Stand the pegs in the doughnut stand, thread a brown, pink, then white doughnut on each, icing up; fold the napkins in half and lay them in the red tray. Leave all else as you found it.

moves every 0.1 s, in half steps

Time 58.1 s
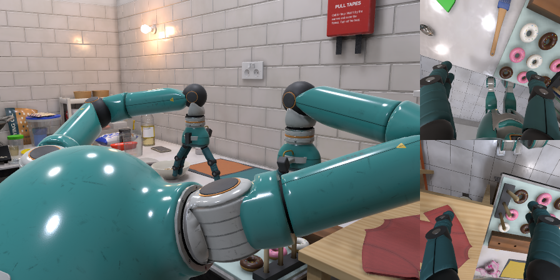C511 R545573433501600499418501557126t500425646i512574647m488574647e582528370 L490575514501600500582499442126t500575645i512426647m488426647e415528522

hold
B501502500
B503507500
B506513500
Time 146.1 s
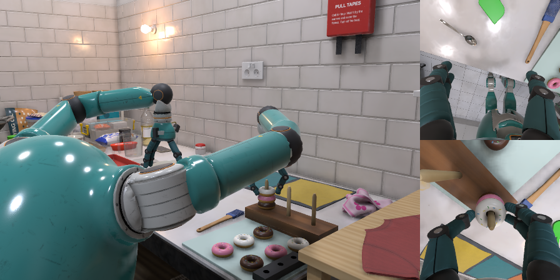C511 R545594529500600500400500508050t500465645i512533647m488533647e540543455 L463575540501600500582499442126t500575645i512426647m488426647e388528548

Rt500492500i500508500m500508500
Rt500491500i500510500m500509500
hold
Ri500504500m500504500
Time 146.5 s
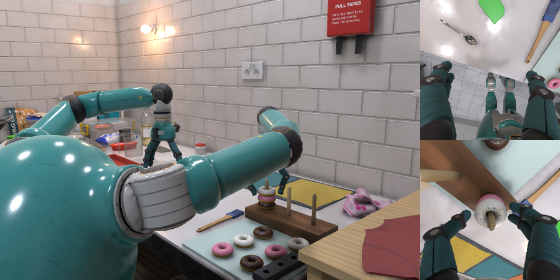C511 R545594529500600500400500508068t500456645i512542647m488542647e540543455 L463575540501600500582499442126t500575645i512426647m488426647e388528548

Rm500502500
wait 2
R500492500
R500486500
R500476500
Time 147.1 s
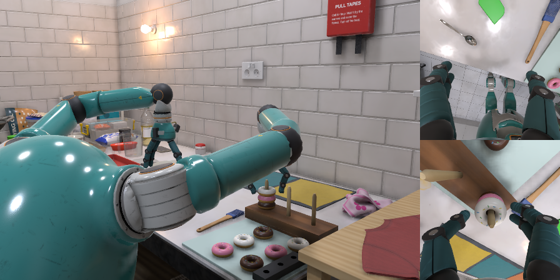C511 R545593529500600500400500508071t500455645i512543647m488543647e540542455 L463575540501600500582499442126t500575645i512426647m488426647e388528548

R500468500
R500458500
R500456500
R500472500
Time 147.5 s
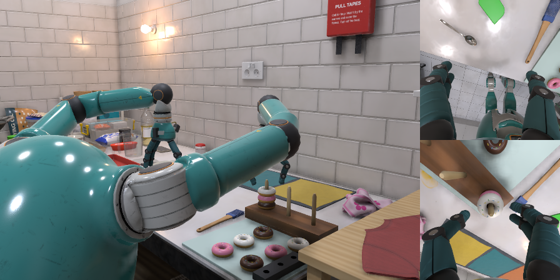C511 R545585529500600500400500508071t500455645i512543647m488543647e539538455 L463575540501600500582499442126t500575645i512426647m488426647e388528548

R500490500
hold
hold
R499484497t500499500i500502500m500502500
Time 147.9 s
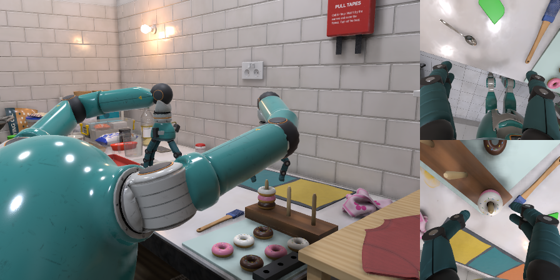C511 R545583529500600500400500508071t500455645i512544647m488543647e539538456 L463575540501600500582499442126t500575645i512426647m488426647e388528548

R498470493
R494472475i500501500e515478475
R488488454
R486500436
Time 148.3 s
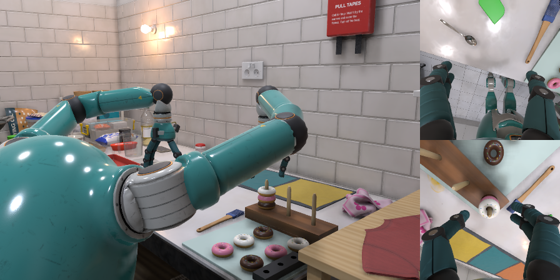C511 R544579522500600501400500508073t500454645i512545647m488545647e542534450 L463575540501600500582499442126t500575645i512426647m488426647e388528548

R484512429499502502500
R483528431499512502500
R484546435497524501500
R485558438497528501500
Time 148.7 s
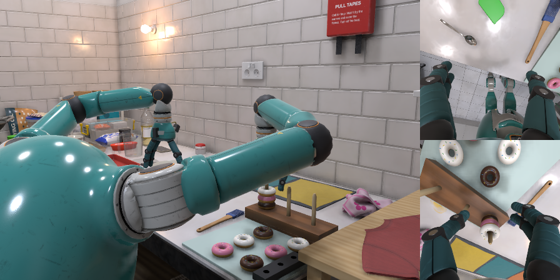C511 R540586508500600500402500520073t500454645i512545647m488545646e551537436 L463575540501600500582499442126t500575645i512426647m488426647e388528548

R486562442499530502500
R488562449499528502500e519514449
R489562458499524502500
R493562472500514500500
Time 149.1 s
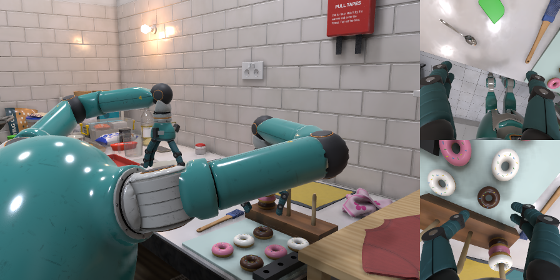C511 R538599498500600500408500538073t500454645i512545647m488545646e555541425 L463575540501600500582499442126t500575645i512426647m488426647e388528548

R497558484500506500500
R498552493
R501546498
R500536500
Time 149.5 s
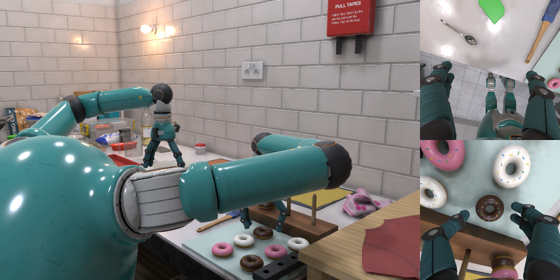C511 R537610496500600500408500539073t500454645i512545647m488545646e556545424 L463575540501600500582499442126t500575645i512426647m488426647e388528548

R500528500
R500520500
R500512500
hold
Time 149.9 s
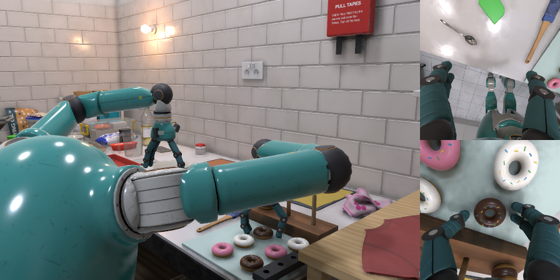C511 R537614496500600500408500539073t500454645i512545647m488545646e556548424 L463575540501600500582499442126t500575645i512426647m488426647e388528548

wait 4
Rt500509500i500492500m500491500
Rt500513500i500488500m500488500
Ri500488500m500488500
Rt500503500i500498500m500498500
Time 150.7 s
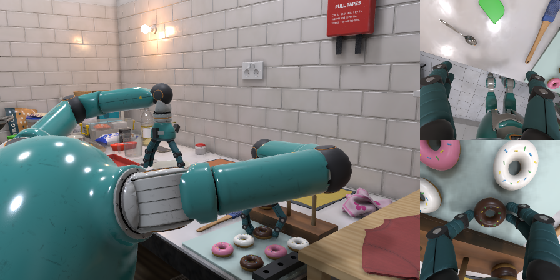C511 R537614496500600500408500539053t500465645i512535647m488535647e556548424 L463575540501600500582499442126t500575645i512426647m488426647e388528548

Ri500497500m500499500
Rt500503500m500498500
Rm500497500
hold
Rt500504499i500497499m500497499
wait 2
Rt500503500m500497500
hold
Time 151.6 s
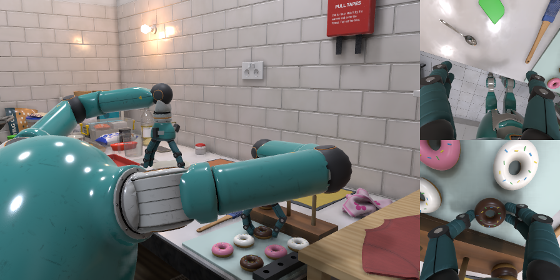C511 R537614496500600500408500539050t500466645i512533646m488534646e556548424 L463575540501600500582499442126t500575645i512426647m488426647e388528548

hold
R500496500
R500490500
R500482500
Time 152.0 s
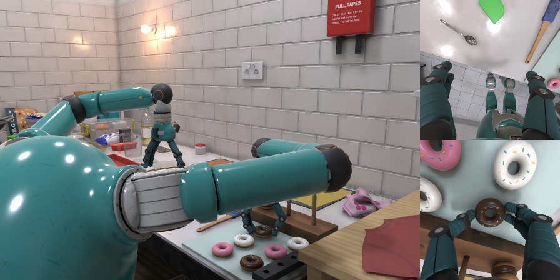C511 R537612496500600500408500539050t500466646i512533646m488533646e556547424 L463575540501600500582499442126t500575645i512426647m488426647e388528548

R500474500
R500464500e498478499
R500458500
R502452501500498500500
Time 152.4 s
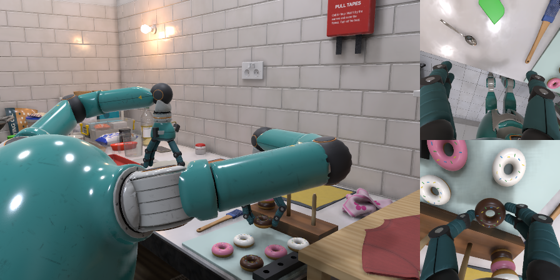C511 R537604496500600500408500539049t500466646i512533646m488533646e556543423 L463575540501600500582499442126t500575645i512426647m488426647e388528548

R506448502500496500500
R510442508500488500500
R513444511498478499500
R517444512498472499500
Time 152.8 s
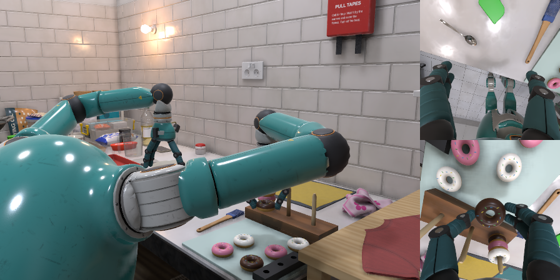C511 R540592498500600500404500528049t500466646i512533646m488533646e555540424 L463575540501600500582499442126t500575645i512426647m488426647e388528548

R519444513500470500500
R520444515500470500500
R522448516500470500500e490478516
R527458520501476498500
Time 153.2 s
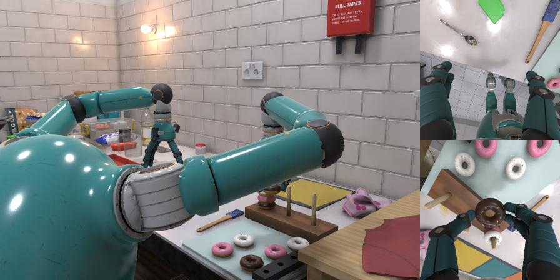C511 R545581501499600500400499506049t500467646i512533646m488533646e554536427 L463575540501600500582500442126t500575645i512426647m488426647e388528548

R534472524501482498500
R539490528500490500500t500504499i500498500
R542500531
R539506528501500498500
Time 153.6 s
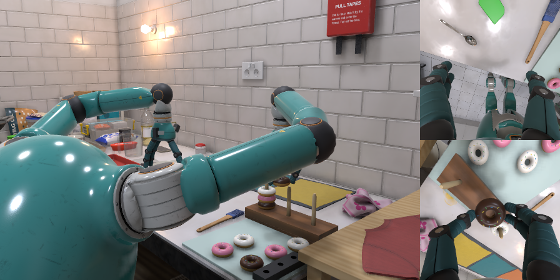C511 R553579507499600500400499500048t500467645i512533646m488533647e551535433 L463575540501600500582500442126t500575645i512426647m488426647e388528548

R536508525
R529508520
R522506516
R515504511
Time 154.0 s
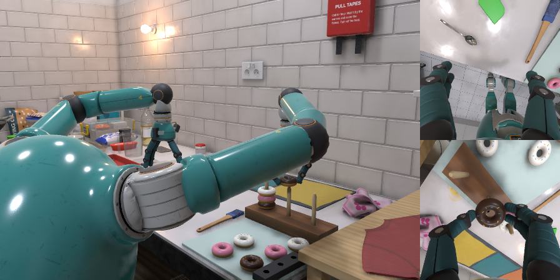C511 R559580511500600500400500500048t500467645i512533646m488533647e550536438 L463575540501600500582499442126t500575645i512426647m488426647e388528548

R510502508
hold
hold
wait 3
R500502500
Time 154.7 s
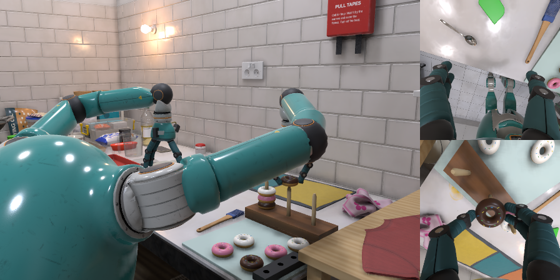C511 R559580512500600500400500500048t500468645i512533646m488533647e549536439 L463575540501600500582499442126t500575645i512426647m488426647e388528548

R500506500
R498510499
R499512497
R499516497
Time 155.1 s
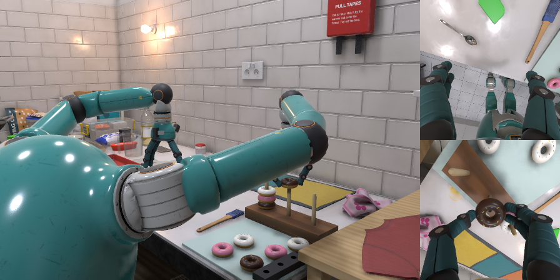C511 R559582512500600500400500500048t500468645i512533646m488533647e550537439 L463575540501600500582499442126t500575645i512426647m488426647e388528548

R500520500
R500522500i500497500m500496500
R500524500
R500528500e502504494
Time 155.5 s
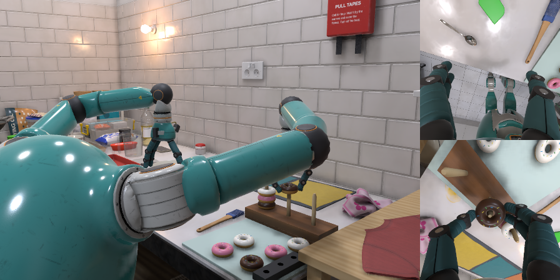C511 R559587512500600500400500500047t500468645i512532646m488533647e550540438 L463575540501600500582499442126t500575645i512426647m488426647e388528548

R500530500
R500530500
R500530500
R500532500
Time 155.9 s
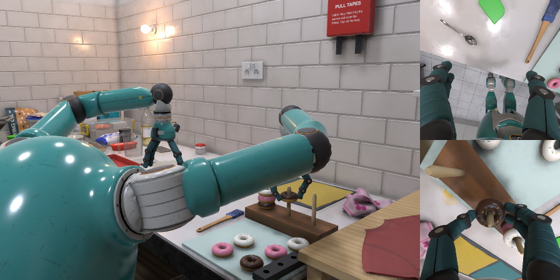C511 R559593511500600500400500500047t500468645i512532646m488532647e551542437 L463575540501600500582499442126t500575645i512426647m488426647e388528548

R500530500
R499528502
R500526500
R500524500
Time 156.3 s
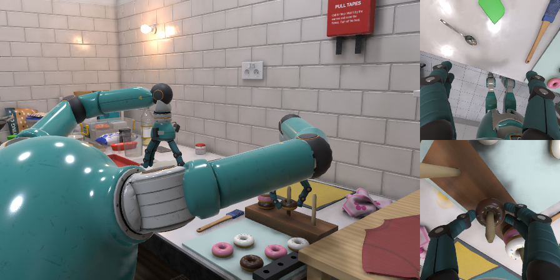C511 R559599512500600500400500500047t500468645i512532646m488532647e551544437 L463575540501600500582499442126t500575645i512426647m488426647e388529548

R500520500
R500516500
R500514500
R500510500
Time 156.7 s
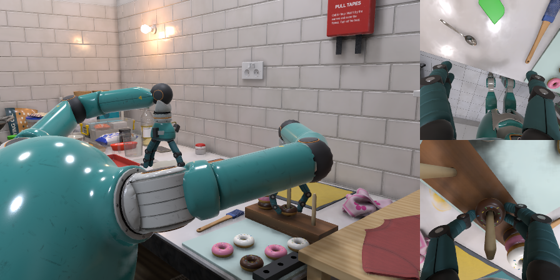C511 R559603512500600500400500500047t500468645i512532646m488532647e552546437 L463575540501600500582499442126t500575645i512426647m488426647e388529548

R500508500
hold
hold
hold
Rt500501500i500499500m500499500
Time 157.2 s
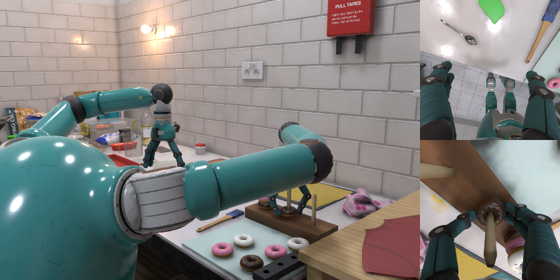C511 R559604512500600500400500500047t500468645i512532646m488532647e552547437 L463575540501600500582499442126t500575645i512426647m488426647e388529548

Rt500501500i500500501m500499500
Rt500498500i500502500m500502500
Rt500497500i500503500m500503500
Rt500496500i500504500m500504500
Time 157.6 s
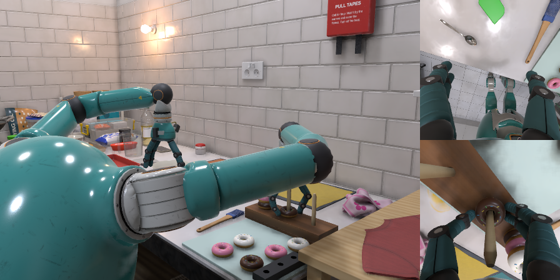C511 R559604512500600500400500500052t500465645i512534647m488534647e552547437 L463575540501600500582499442126t500575645i512426647m488426647e388529548

Rt500492500i500508500m500508500
Rt500491500i500509500m500509500
hold
Rt500496500
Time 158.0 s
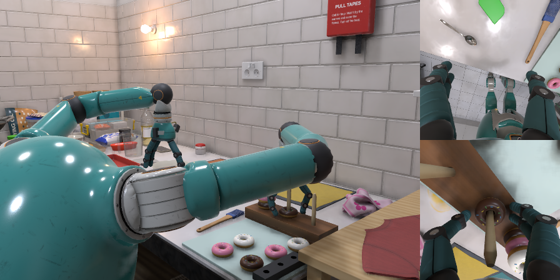C511 R559604512500600500400500500070t500456645i512543647m488543647e552547437 L463575540501600500582499442126t500575645i512426647m488426647e388529548

hold
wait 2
R500494500
R500486500
R500478500
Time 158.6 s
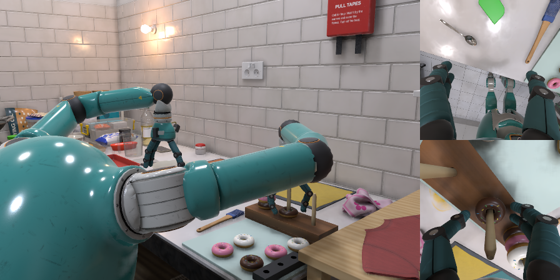C511 R559603512500600500400500500070t500456645i512543647m488543647e552546437 L463575540501600500582499442126t500575645i512426647m488426647e388529548

R500472500
R500462500
R500454500
R500450500
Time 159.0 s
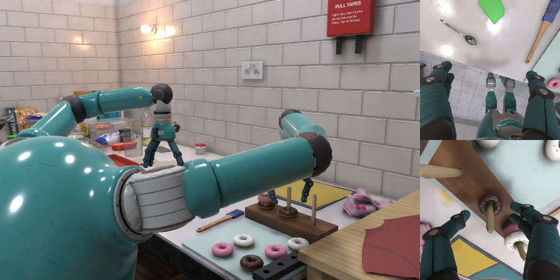C511 R559594512500600500400500500070t500456645i512543647m488543647e551543437 L463575540501600500582499442126t500575645i512426647m488426647e388529548

R500448500e493472502
R500450500e492470504
R500454500
R500474500
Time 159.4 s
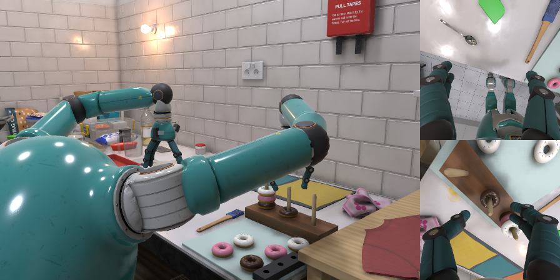C511 R559584512500600500400500500070t500456645i512543647m488543647e550538438 L463575540501600500582499442126t500575645i512426647m488426647e388528548

R500492500
hold
hold
R498484499t500498501i500502500m500502500
R495468496t500498501
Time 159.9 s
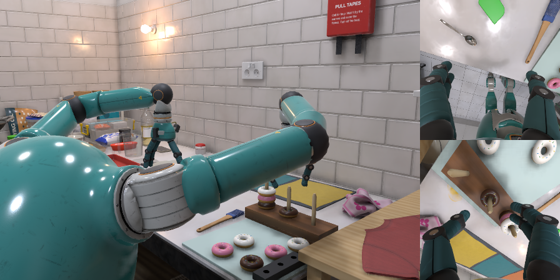C511 R559581511500600500400500500072t500454646i512544647m488544647e550537438 L463575540501600500582499442126t500575645i512426647m488426647e388528548

R480472485t500499500
R463488471
R450500462
R443504456
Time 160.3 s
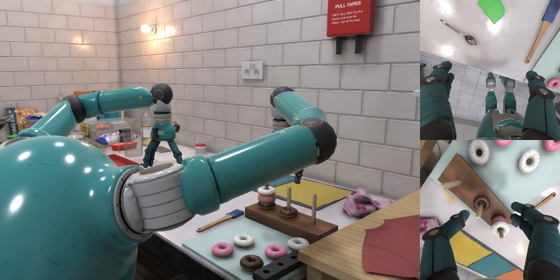C511 R550579505501600500400501500074t500454646i512545647m488545647e552535433 L463575540501600500582499442126t500575645i512426647m488426647e388528548

R438514452499504502500e515498456
R436522451499508502500e512496458
R434528452499510502500
R434532452499510502500
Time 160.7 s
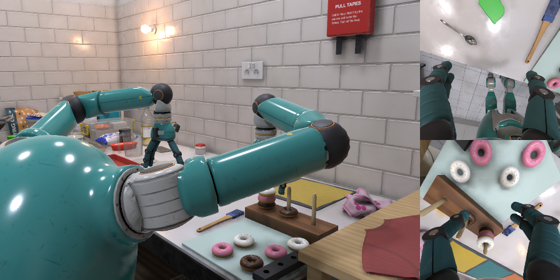C511 R536584495500600501400500506074t500454646i512545647m488545647e555535423 L463575540501600500582499442126t500575645i512426647m488426647e388528548

R436532451499510502500
R436532451499512502500
R436532451497512501500
R436532453497510501500
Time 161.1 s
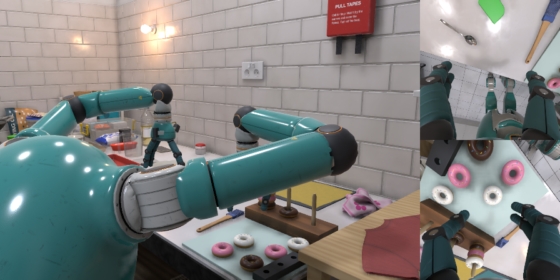C511 R523591484501600500401501514074t500454646i512545647m488545647e556537418 L463575540501600500582499442126t500575645i512426647m488426647e388528548

R438532454499510502500e503500484
R438534454499510502500e501498490
R444534458499510502500
R455540466499508502500
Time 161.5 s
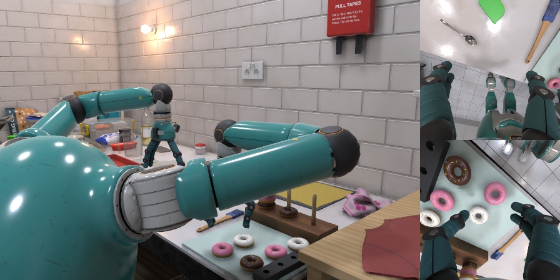C511 R510598475500600501402500521074t500454646i512545647m488545647e556537416 L463575540501600500582499442126t500575645i512426647m488426647e388528548

R470546477
R483548488
R493546496
R498544499
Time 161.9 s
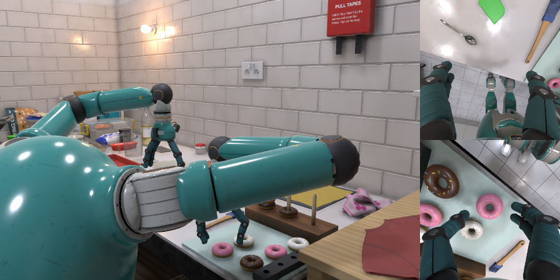C511 R507608472500600500403500522074t500454646i512545647m488545647e557541417 L463575540501600500582499442126t500575645i512426647m488426647e388528548

R500536500
R500528500
R502518501
R502510501
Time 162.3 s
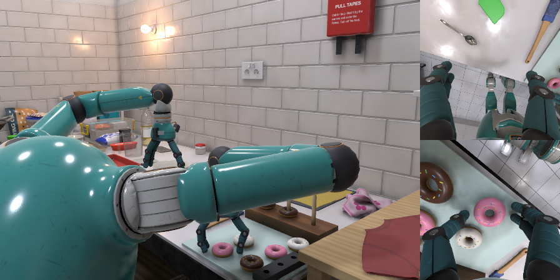C511 R507614472500600500402500522074t500454646i512545647m488545647e557545418 L463575540501600500582499442126t500575645i512426647m488426647e388528548

hold
R500502500
hold
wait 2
Rt500508500i500492500m500492500
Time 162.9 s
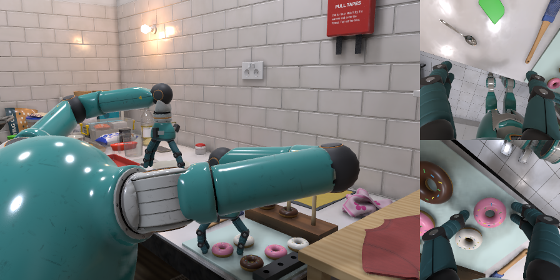C511 R507614472500600500402500522073t500454646i512545647m488545647e557545418 L463575540501600500582499442126t500575645i512426647m488426647e388528548

Rt500512500i500488500m500488500
Rt500512500i500488500m500489500
Rt500502500i500498500m500498500
Rt500504499i500497499m500497499
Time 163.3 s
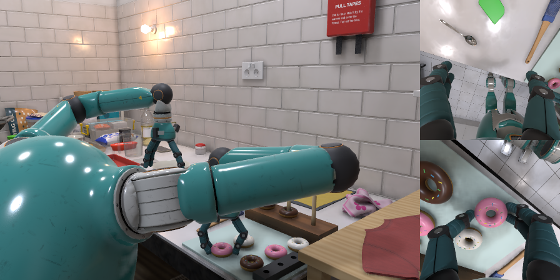C511 R507614472500600500402500522054t500464646i512535647m488535647e557545418 L463575540501600500582499442126t500575645i512426647m488426647e388528548

Rt500504499i500497499m500497499
hold
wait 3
R500494500i500497500
R500490500
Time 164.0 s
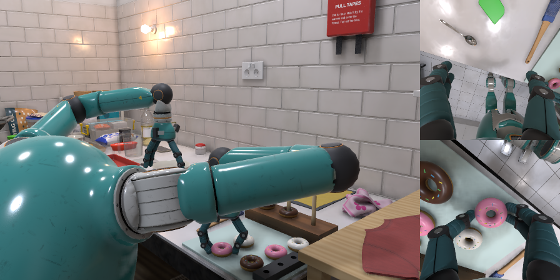C511 R507614472500600500402500522051t500466645i512534646m488534646e557545418 L463575540501600500582499442126t500575645i512426647m488426647e388528548

R500482500
R500474500
R500464500
R500458500
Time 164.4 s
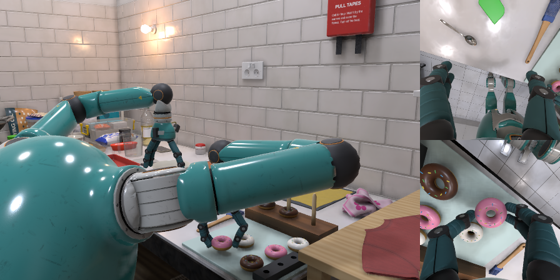C511 R507608472500600500402500522050t500466645i512533647m488534646e557542417 L463575540501600500582499442126t500575645i512426647m488426647e388528548

R505452504e495472496
R514450509e496474494
R530454523500496500500e498482493
R544460534500492500500e496484499
